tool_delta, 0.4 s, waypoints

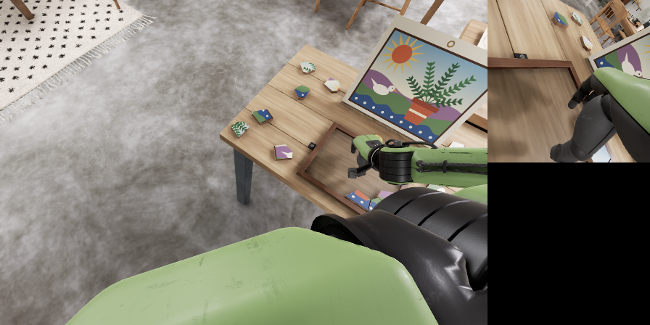R 336 635 306, 18 98 -2, 0 2 100, 41, tips 15 9 124, 15 85 125, 7 44 74, -10 40 66. Base. Head -17 64. Camera 682, 0 90 43, 100 0 0

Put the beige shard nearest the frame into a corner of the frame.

R497494500499501500501t500500500i500500500m500500500r500500500 B421507403 E500500
